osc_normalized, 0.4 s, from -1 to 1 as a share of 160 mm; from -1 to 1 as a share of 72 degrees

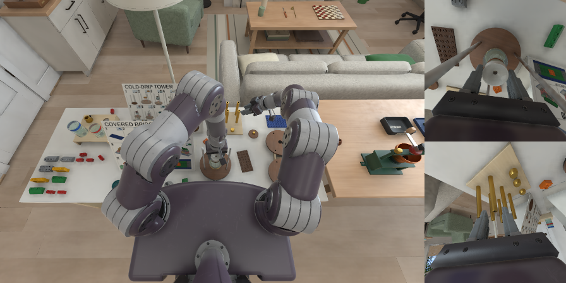R 604 -184 867, 31 56 -77, -87 50 1, 32. L 341 -19 844, -1 0 -100, -10 99 0, 53. Base. Head 0 62. Camera 8 -2 1624, 47 0 -88, 0 -100 0

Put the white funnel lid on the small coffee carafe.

[0.000, 0.000, 0.000, 0.000, 0.000, 0.000, 0.33, -0.002, -0.002, -0.069, 0.000, 0.000, 0.000, 0.06, 0.000, 0.000, 0.000, 0.000, 0.000]
